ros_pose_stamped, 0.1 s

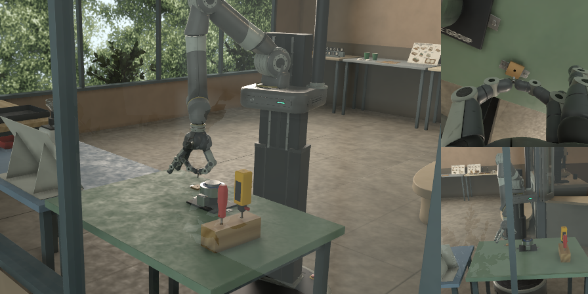R 335 -180 866, 0 0 -100, 10 -100 -1, 3, tips 0 -16 158, 30 110 169, 0 10 160, -30 105 171. Camera 2114 914 1529, -84 -47 -26, -49 87 2
pose: {position: {x: 0.3352, y: -0.1803, z: 0.8664}, orientation: {x: -0.999, y: -0.049, z: 0.001, w: 0.003}}
gripper: {position: 0.0030}
thumb: {thumb_x: 0.0000, thumb_y: -0.0162, thumb_z: 0.1583}
index: {index_x: 0.0303, index_y: 0.1098, index_z: 0.1687}
middle: {middle_x: 0.0000, middle_y: 0.0101, middle_z: 0.1604}
ring: {ring_x: -0.0303, ring_y: 0.1054, ring_z: 0.1710}

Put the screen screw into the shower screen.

pose: {position: {x: 0.3457, y: -0.1689, z: 0.8821}, orientation: {x: -0.999, y: -0.034, z: 0.002, w: 0.000}}
gripper: {position: 0.0000}
thumb: {thumb_x: 0.0000, thumb_y: -0.0140, thumb_z: 0.1567}
index: {index_x: 0.0303, index_y: 0.1085, index_z: 0.1690}
middle: {middle_x: 0.0000, middle_y: 0.0055, middle_z: 0.1581}
ring: {ring_x: -0.0303, ring_y: 0.1058, ring_z: 0.1704}
